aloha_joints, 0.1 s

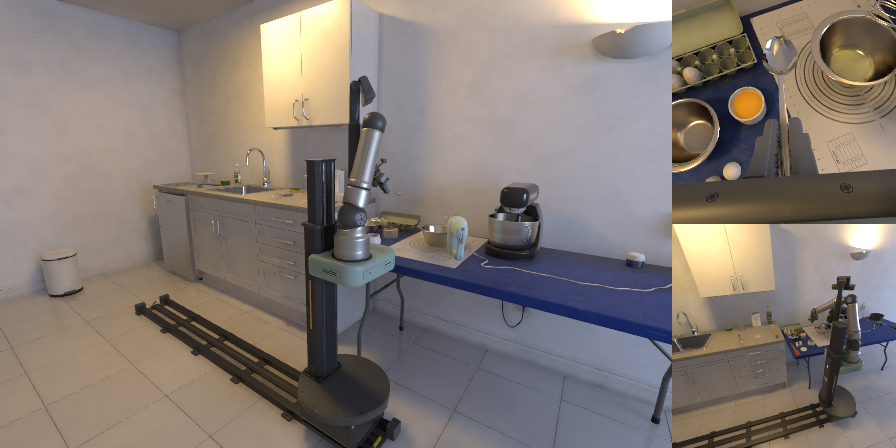R joints -80 18 46 110 114 -46 90, -137 533 1041, 17 64 -74, 97 -26 0, 9. Torso joints 461. Base. Camera 820 -1010 1284, -63 74 -23, 76 65 0
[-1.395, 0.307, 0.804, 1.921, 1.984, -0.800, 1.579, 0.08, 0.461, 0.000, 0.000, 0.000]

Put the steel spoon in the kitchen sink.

[-1.396, 0.307, 0.803, 1.921, 1.981, -0.801, 1.582, 0.00, 0.461, -0.002, 0.000, 0.000]
